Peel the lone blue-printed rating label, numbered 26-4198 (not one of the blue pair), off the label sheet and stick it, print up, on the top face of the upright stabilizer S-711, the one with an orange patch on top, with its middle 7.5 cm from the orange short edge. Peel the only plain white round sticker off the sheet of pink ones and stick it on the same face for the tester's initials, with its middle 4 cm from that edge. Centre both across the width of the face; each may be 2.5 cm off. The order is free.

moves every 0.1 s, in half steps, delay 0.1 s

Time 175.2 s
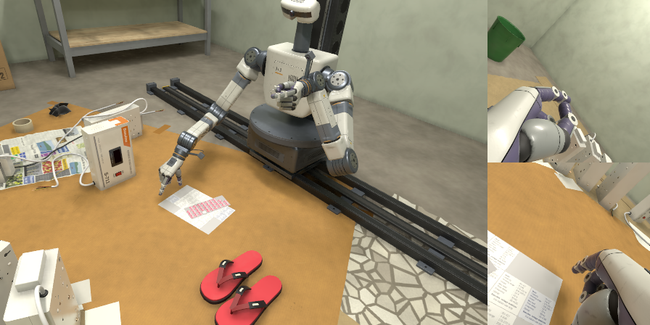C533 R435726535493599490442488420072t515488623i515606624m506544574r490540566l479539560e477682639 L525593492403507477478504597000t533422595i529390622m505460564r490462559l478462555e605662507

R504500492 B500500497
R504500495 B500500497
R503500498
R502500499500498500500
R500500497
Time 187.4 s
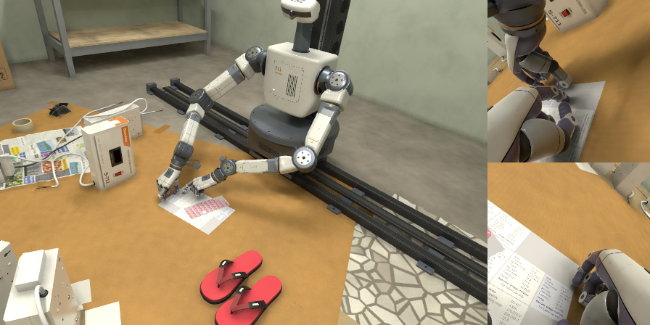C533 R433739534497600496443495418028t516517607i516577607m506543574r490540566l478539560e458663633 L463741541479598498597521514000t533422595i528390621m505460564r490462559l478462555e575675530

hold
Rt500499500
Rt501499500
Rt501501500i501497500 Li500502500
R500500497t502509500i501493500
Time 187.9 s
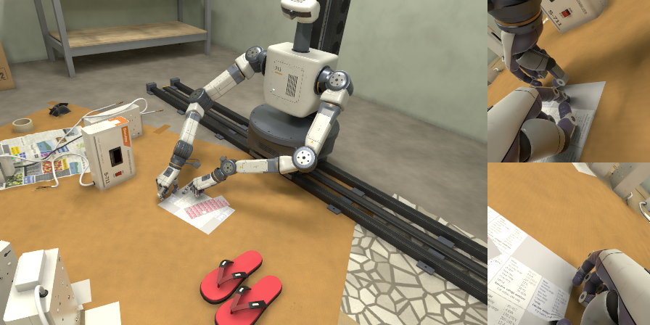C533 R433738534497600496443495418027t516518606i516577607m506543574r490540566l478539560e458662633 L464741541479598498597521514000t533422595i529390622m505460564r490462559l478462555e575675530

Rt500508499i501492498m500500498r500500499l501500499
R498500497t500499500i500495500m500501500r500500501l501500500 Li500503501
Ri500496501m500500501
R501502502t501500500i500497500m500500501r500501500
R505500504t501513497i502488495m500500497r500500497l500500498
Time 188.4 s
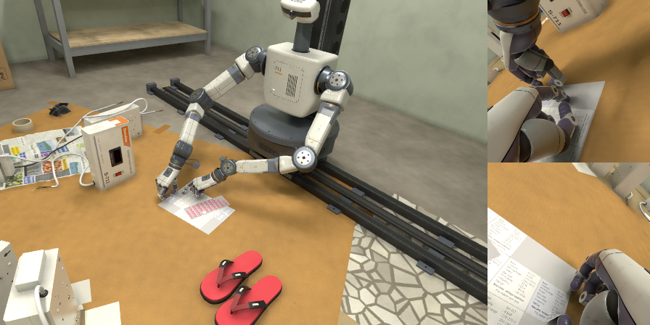C533 R432738533497600496443495418021t516520606i517568607m506544574r490540566l479539560e458662633 L464741541479598498597521514000t533422595i529390621m505460564r490462559l478462555e575675530

R505502507t500503500i500498500m501500500r500500499l500499500
Rt500503501m500500501r500500501l500500501
R501504504t500500502l500500501
R501502502t501507498i501493497m500500499r500500499l500501499 Li501504502
Rt501500500i500501500m500500501r500500501l501500500
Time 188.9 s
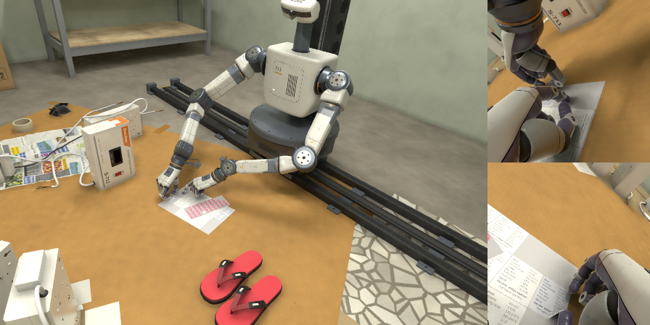C533 R433738534497600496443495418012t517527607i518565607m506543574r490540566l479539560e458662634 L464741541479598498597521514000t533422595i529390621m505460564r490462559l478462555e575675530

Rt500499500m500500501r500500501l501500500
Rt500498501r500500501l500500501
Rt500504501i500496501 Li500503501
Ri500496500
R500502500t500504500i500495500
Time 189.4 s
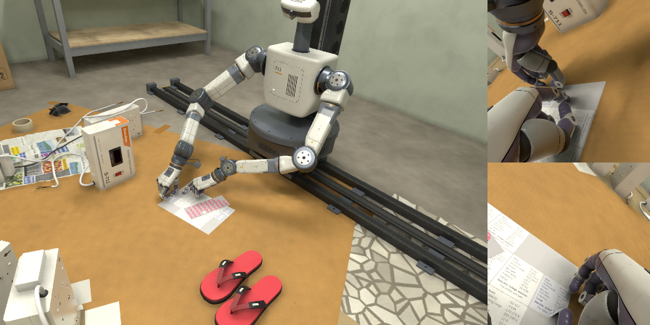C533 R433738534497600496443495418010t517529607i518564608m506543575r490540566l479539560e458662634 L463741541479598498597521514000t533422595i529390622m505460564r490462559l478462555e575675530

R501502502t500503499i501495500
R502502503i501495500
R501504504t500502500i501495500
R501504504t500502500i500495500
R501504504t500503500i500495500
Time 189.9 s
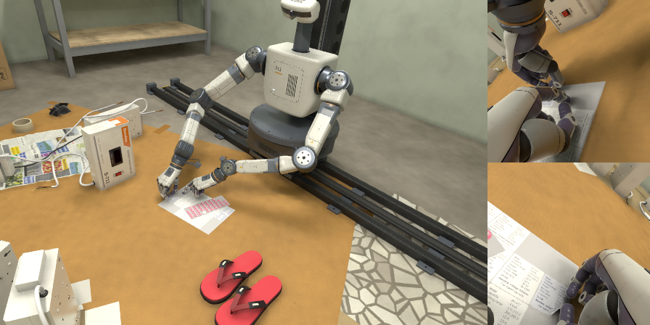C533 R433738535497600496443495418000t517535606i519556608m506543575r490540566l479539560e458663634 L463741541479598498597521514000t533422595i529390622m505460564r490462559l478462555e575675530

R502504503t500503500i500496500
R502504503t500503500
R503504505t500503500
R502504506t500504500
Rt500504500
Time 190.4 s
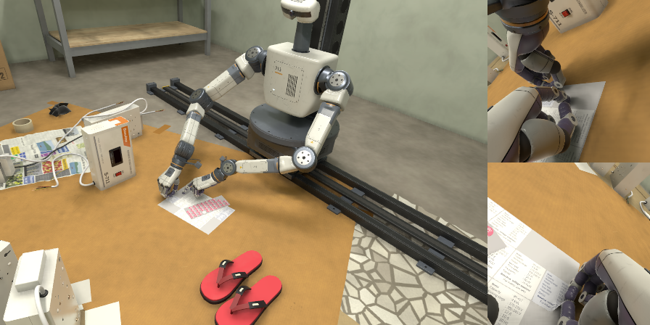C533 R434739535497600496443495418000t517538607i519552608m506543574r490540566l479539560e458663635 L464741541479598498597521514000t533422595i529390621m505460564r490462559l478462555e575675530

Rt500501499i501497498
Rt502510493i503488491m500500498r500500498l500500498 Li500504501
Rt503518487i505481485m500500497r500500497
R500504500t503522483i505478482m500500497r500500497l501500497
Rm500500497r500500497
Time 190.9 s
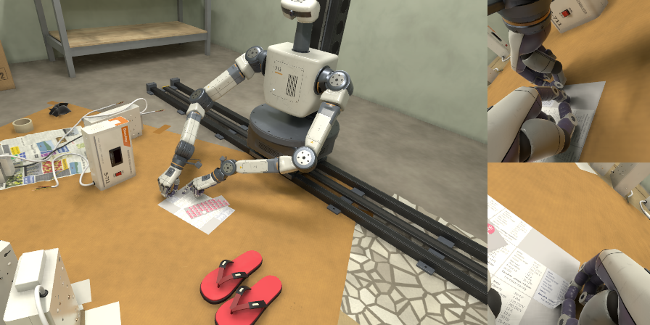C533 R434739536497600496443495418000t518540606i519551608m506543573r490540565l478539558e458663636 L464741541479598498597521514000t533422595i529390621m505460564r490462559l478462555e575675530

Rm500500497r500500497l501501497
Rt503523483m500500497r500500497
Rm500500497r500500497l500500498
R501504502m500500497r500500497l500500498
R501500502
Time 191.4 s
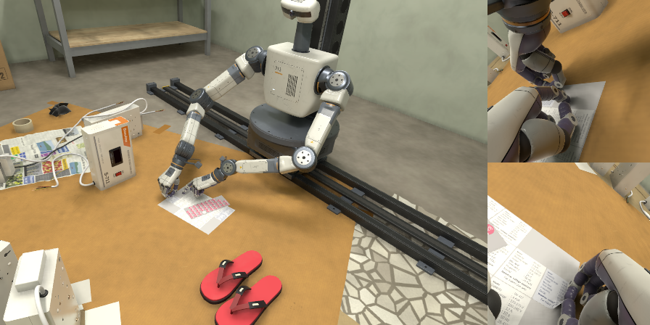C533 R434739536497600496443495418000t518540606i519551608m506543568r490540560l479540555e458663636 L463741541479598498597521514000t533422595i529390621m505460564r490462559l478462555e575675530

R502496499m500500497r500501498l500501498
R505490497
R507486495
R507484495t504523482m500501498r499501499l500501499
R505484497 Li500503501
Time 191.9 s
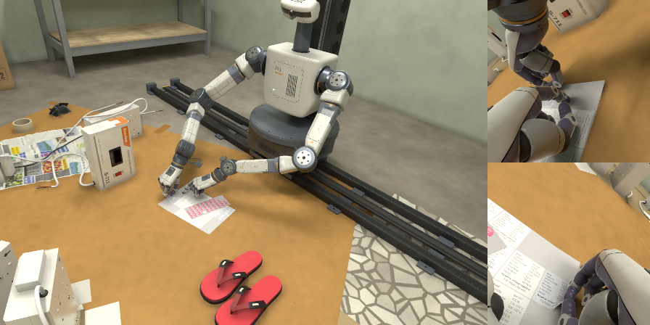C533 R434738536497600496442495418000t518541607i519551609m507543564r491541557l479541552e458663636 L463740541479598498597521514000t533422595i529391621m505460564r490462559l478462555e575675530

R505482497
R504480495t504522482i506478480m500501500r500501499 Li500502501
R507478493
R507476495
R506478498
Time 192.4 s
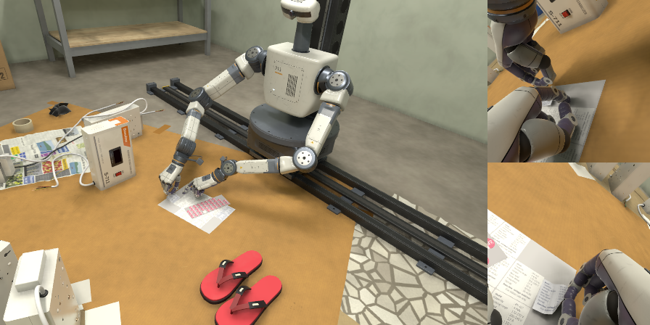C533 R436734535497600496443495418000t517541606i519551609m507545563r490542556l478542551e457662636 L464741541478598498597522514000t533422595i529391621m505460564r490462559l478462555e576676530

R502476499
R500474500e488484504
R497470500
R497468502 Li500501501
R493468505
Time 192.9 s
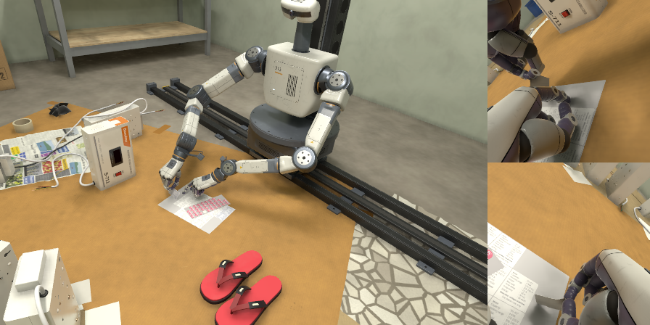C533 R436727534497600496443494418000t517541606i519551609m507545563r490542556l478542551e455659637 L464741541479598498597521514000t533422595i529391621m505460564r490462559l478462555e575675530

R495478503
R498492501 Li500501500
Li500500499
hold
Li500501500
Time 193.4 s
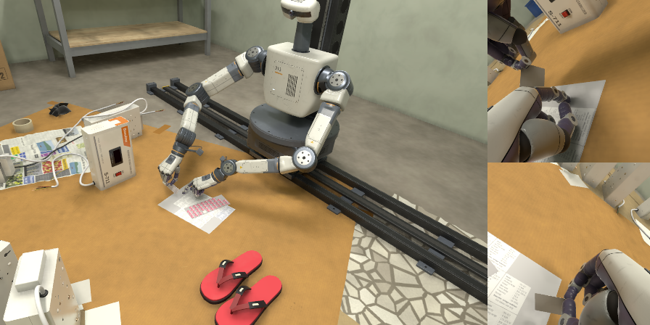C533 R435722535497600496443495418000t517541606i519551609m507545563r490542556l478542551e453657639 L464741541479598498597521514000t533422595i529390621m505460564r490462559l478462555e575675530

R500486503499500498500 L500498500i500502501
R499448508493502497500 L500486500
R495414513489504498500 L507474500
R494400516488504496500 L520462498
R493400517488502496500e476460542 L535462497i500499500
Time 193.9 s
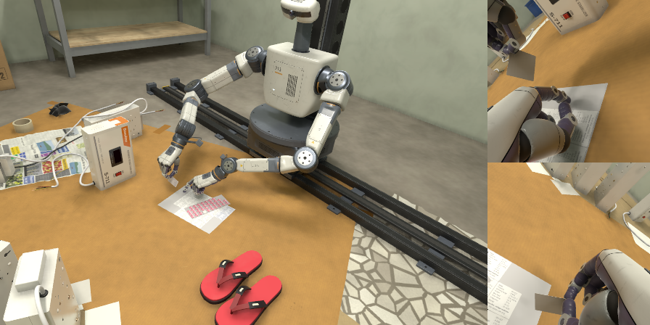C533 R435710537498600490441491420000t517541606i519551609m507545563r490542556l478542551e451654643 L465737541480598498597521514000t533422595i529392622m505460564r490462559l478462555e576675529

R489400520488502496500e477458541 L542468497
R487402519487504495500e480460541 L545478498
R483402522487504495500 L547484494
R480404524488502496500 L547486491
R474404526488502496500 L550486484
